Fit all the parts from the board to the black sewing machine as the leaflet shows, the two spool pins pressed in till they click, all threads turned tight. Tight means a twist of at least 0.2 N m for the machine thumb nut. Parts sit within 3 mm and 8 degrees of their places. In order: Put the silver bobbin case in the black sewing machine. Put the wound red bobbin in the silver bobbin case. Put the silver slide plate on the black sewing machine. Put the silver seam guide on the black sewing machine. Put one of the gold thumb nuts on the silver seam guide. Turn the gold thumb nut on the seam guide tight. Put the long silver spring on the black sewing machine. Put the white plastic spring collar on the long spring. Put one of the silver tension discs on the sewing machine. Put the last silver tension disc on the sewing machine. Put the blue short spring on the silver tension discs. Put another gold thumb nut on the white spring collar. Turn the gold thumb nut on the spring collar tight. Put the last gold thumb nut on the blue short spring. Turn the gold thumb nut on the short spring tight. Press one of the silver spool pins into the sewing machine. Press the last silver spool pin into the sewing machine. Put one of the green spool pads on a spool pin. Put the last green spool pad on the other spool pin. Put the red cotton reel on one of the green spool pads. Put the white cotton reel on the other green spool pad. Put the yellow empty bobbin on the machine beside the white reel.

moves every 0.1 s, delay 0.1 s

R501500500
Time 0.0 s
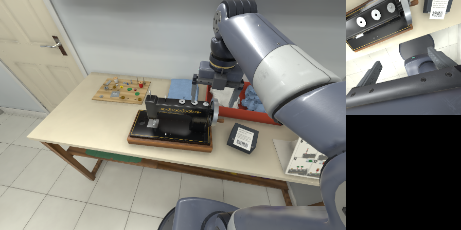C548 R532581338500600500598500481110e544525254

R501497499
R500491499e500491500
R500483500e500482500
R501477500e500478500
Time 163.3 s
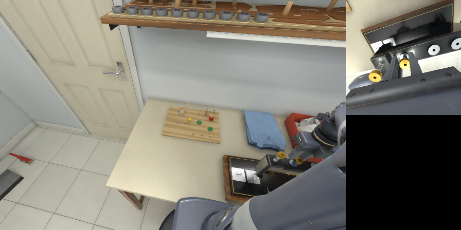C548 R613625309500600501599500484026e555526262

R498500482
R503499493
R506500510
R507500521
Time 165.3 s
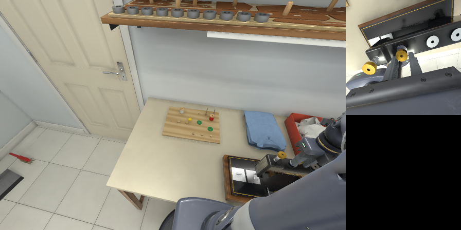C548 R614625306499600500599501484026e554526261

R503500517
R498499507
R495499491
R495500479
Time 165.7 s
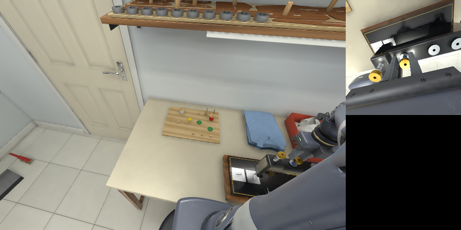C548 R614625310500600500599500484026e556526263

R498500481
R503500493
R506500510
R506500521
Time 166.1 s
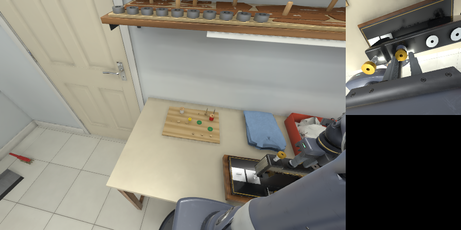C548 R614625305499600500599501484026e554526261

R503500519
R497500506
R494500490
R494499479
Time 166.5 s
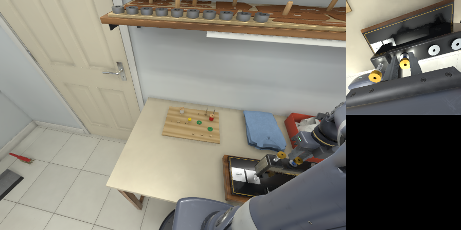C548 R613625309500600500599500484026e555526262

R498499482
R503499493
R507500509
R506500521
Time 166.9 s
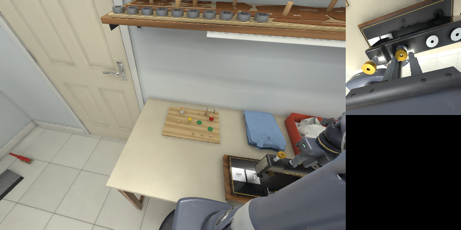C548 R614625305499600500599501484026e554526261

R503500519
R498500507
R494500490
R494500479
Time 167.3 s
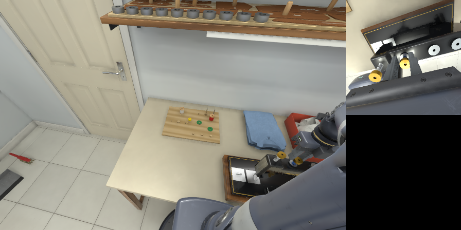C548 R614625310500600500599500484026e556526263

R498500481
R504499493
R506499510
R507499521
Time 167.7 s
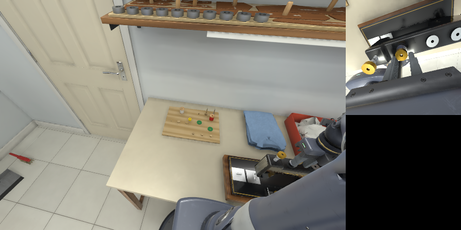C548 R614625305499600500599501484026e554526261

R503500518
R497500506
R494500490
R494500480
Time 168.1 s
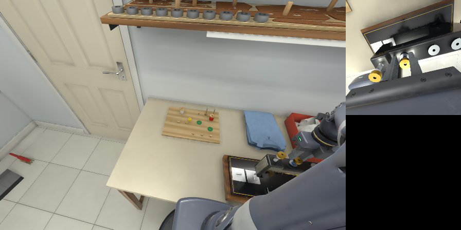C548 R613625309500600500599500484026e555526262

R498499488
R501499503
R502500507
hold
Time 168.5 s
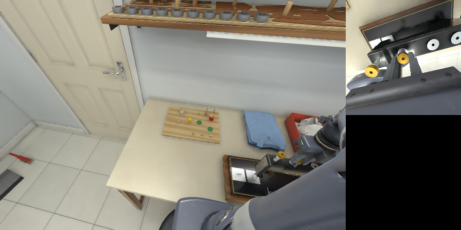C548 R614625308500600500599500484025e555526262

hold
hold
R501500493
R502500489499500500500
R504499502
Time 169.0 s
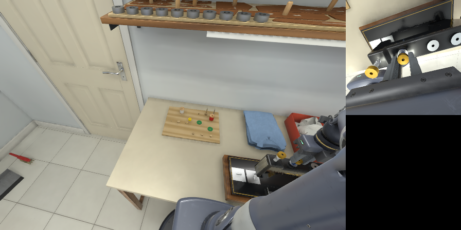C548 R614625306500600500599500484026e555526261

R506499517
R502499517
R498500506
R494500490
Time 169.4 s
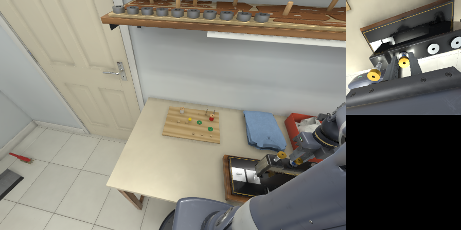C548 R614625310500600499599500484025e557526263

R495500480
R498499482
R503499493
R506500510
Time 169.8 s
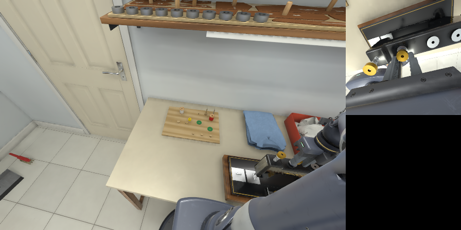C548 R613625305500600500599500484025e554526261

R507500521
R503500518
R498500506
R495500490
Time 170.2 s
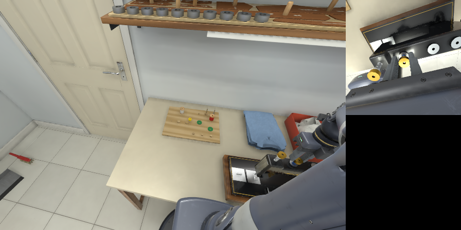C548 R614625310500600499599500484025e557526263

R495499479
R498499482
R503499493
R507500510
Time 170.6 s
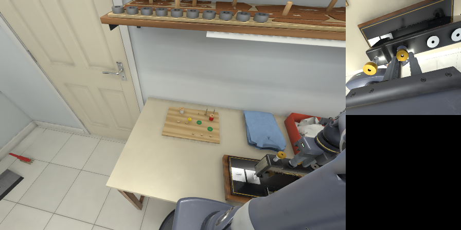C548 R613625305500600500599500484025e554526261

R506500521
R503500519
R498500507
R495500490
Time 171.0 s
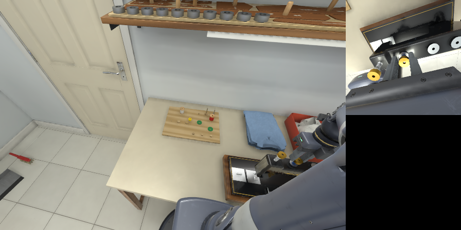C548 R614625310500600499599500484025e557526263

R495500479
R498499482
R504499493
R507500510
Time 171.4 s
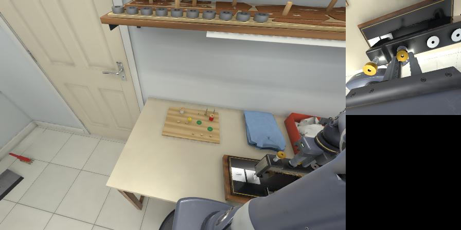C548 R613625305500600500599500484025e554526261

R507500521
R503500518
R498500506
R495500491
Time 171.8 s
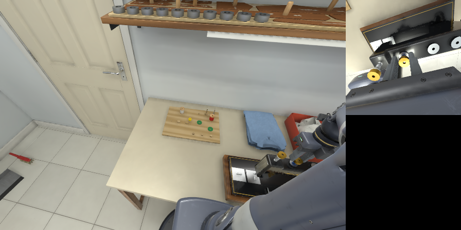C548 R614625310499600499599501484025e557526263

R494500479
R498500481
R504500492
R506500510
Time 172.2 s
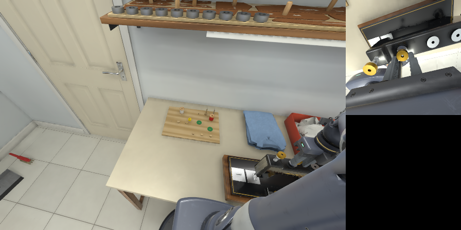C548 R613625305500600500599500484025e554526261

R506500521
R503500519
R498499507
R494499491
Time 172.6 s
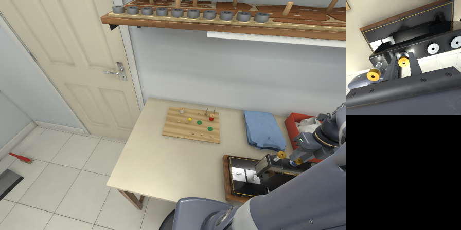C548 R614625310499600499599500484025e557526264

R494500480
R498500487
R502500501
R503500506
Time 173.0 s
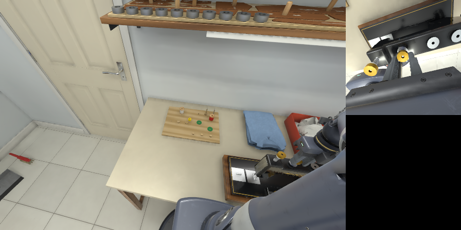C548 R613625306500600500599500484025e555526262

R501500503
hold
R500500500500500500475
hold
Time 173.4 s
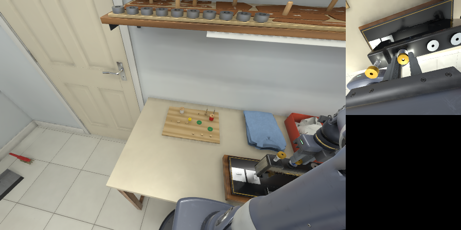C548 R614625308500600500599500484025e555526262

hold
hold
R501499500500504500500
R501499500500521499500
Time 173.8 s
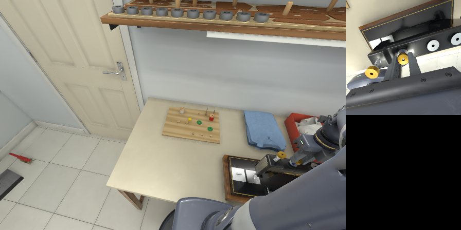C548 R614625308500600499599500484023e555526262

R501499500500537499500
R501499500500529499500
R501499500500512500500
hold
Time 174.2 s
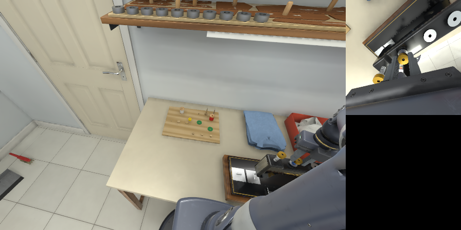C548 R614625308500600499587500450023e555526262

R501499499501502499500
hold
hold
R500499499500501500510
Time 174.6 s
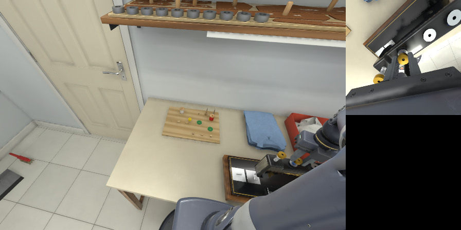C548 R614625308500600500586500449023e555526262

R500499499500501500508
hold
R500500500
R500499500
R500489502
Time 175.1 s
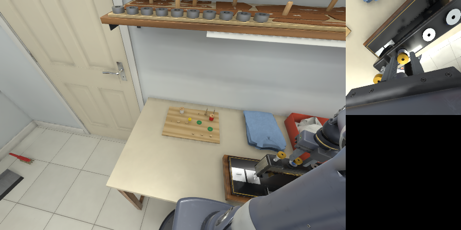C548 R614625308500600500586500449031e555526262

R498480506
R492483522500498500500
R487494538500497500487
R484509545500496500500
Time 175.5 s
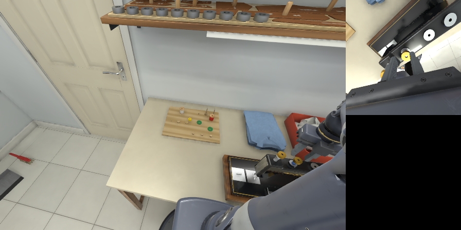C548 R612619312500600500586500449031e554526262

R483519544500495500500
R483523543500495500500
R483524543500496500500
R482524544501496500500
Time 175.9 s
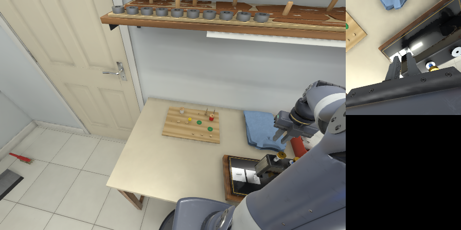C548 R605625331501600499589499455018e559528272

R483523543501496500500
R483522543501495501500
R483521544501495501500
R483520544501496500500
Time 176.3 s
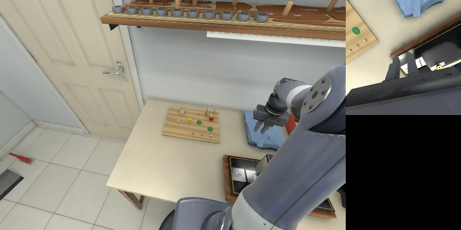C548 R597635350500600499592499461018e562533287

R483521545500496500500
R483520544500496500500
R483520544501495500500
R483520544501495500500
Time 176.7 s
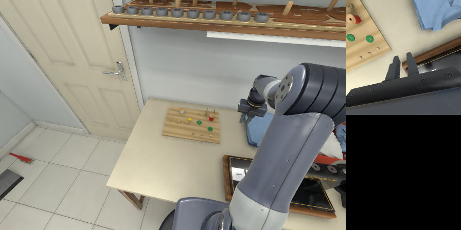C548 R589645372500600499595499468018e563545306

R483520544501496500500
R483520544501496500500
R483520544501496500500
R483520545501495500500
